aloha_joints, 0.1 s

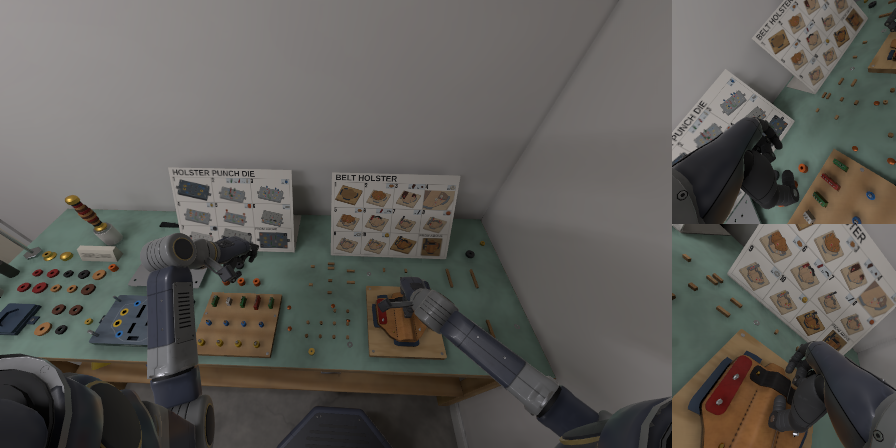R joints 74 37 -116 95 3 -52 52, 454 -184 46, 1 -3 -100, 100 2 1, 22, tips 17 20 107, 17 71 108, 6 44 74, -10 40 64, -22 40 58. L joints 46 15 -27 103 31 -86 -36, 467 271 174, 0 0 -100, -91 41 0, 21, tips 17 -22 107, 17 -71 108, 7 -44 75, -10 -40 66, -21 -39 59. Torso joints 728. Base. Head 3 48. Camera 112 4 768, 67 3 -74, 5 -100 0
[0.802, 0.256, -0.470, 1.792, 0.534, -1.500, -0.632, 0.22, 0.017, -0.022, 0.107, 0.017, -0.071, 0.108, 0.007, -0.044, 0.075, -0.010, -0.040, 0.066, -0.021, -0.039, 0.059, 1.289, 0.646, -2.021, 1.655, 0.053, -0.916, 0.900, 0.23, 0.017, 0.020, 0.107, 0.017, 0.071, 0.108, 0.006, 0.044, 0.074, -0.010, 0.040, 0.064, -0.022, 0.040, 0.058, 0.728, 0.000, 0.000, 0.000, 0.052, 0.838]

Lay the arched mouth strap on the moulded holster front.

[0.802, 0.256, -0.470, 1.792, 0.534, -1.500, -0.632, 0.21, 0.017, -0.022, 0.107, 0.017, -0.071, 0.108, 0.007, -0.044, 0.075, -0.010, -0.040, 0.066, -0.021, -0.039, 0.059, 1.285, 0.673, -1.992, 1.713, 0.101, -0.962, 0.879, 0.22, 0.017, 0.022, 0.107, 0.017, 0.071, 0.108, 0.006, 0.044, 0.074, -0.010, 0.041, 0.066, -0.021, 0.039, 0.059, 0.728, 0.000, 0.000, 0.000, 0.054, 0.838]
